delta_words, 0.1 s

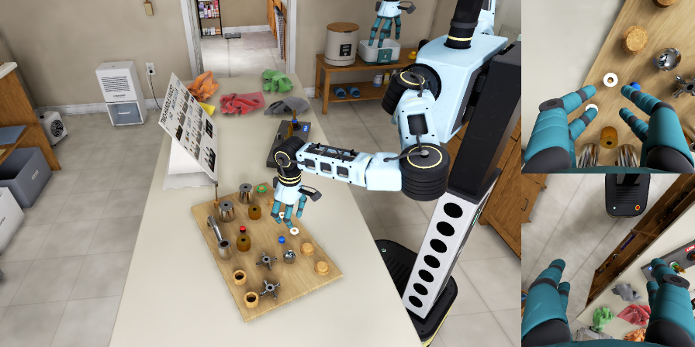R 451 398 1336, 0 100 0, -70 0 -71, 112, tips 19 -66 131, 19 66 131, -19 66 131, -19 -66 131. L 56 700 713, 0 100 1, -56 1 -83, 33, tips 19 25 131, 19 -24 131, -19 -24 131, -19 24 131. Base. Camera 767, -2 61 80, 100 4 0

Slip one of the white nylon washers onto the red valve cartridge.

R tipaway 0 L down 28 near 3 tipaway 0 open 1i500500501m500500500r500500500 B500500500
